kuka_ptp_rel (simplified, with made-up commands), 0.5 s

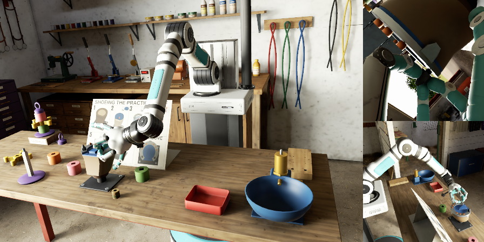R joints 2 48 89 -75 70 48, 659 -249 160, 1 -91 -42, 100 -1 6, 12, tips 0 -17 133, 91 -29 144, 8 11 131, -7 8 132, -92 -30 144. Torso joints 681. Base. Camera 1463 436 596, -87 -37 -33, -36 93 -9

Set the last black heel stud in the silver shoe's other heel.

PTP_REL {A1 0.00, A2 -0.04, A3 0.05, A4 -0.01, A5 -0.01, A6 0.02}
GRIP(19.3)
SET_thumb({thumb_x 0.0, thumb_y -9.4, thumb_z 2.5})
SET_index({index_x 0.8, index_y 0.0, index_z 0.2})
SET_middle({middle_x 2.6, middle_y 6.2, middle_z 1.6})
SET_ring({ring_x -4.1, ring_y 6.1, ring_z 2.4})
SET_little({little_x -1.0, little_y 0.1, little_z -0.8})
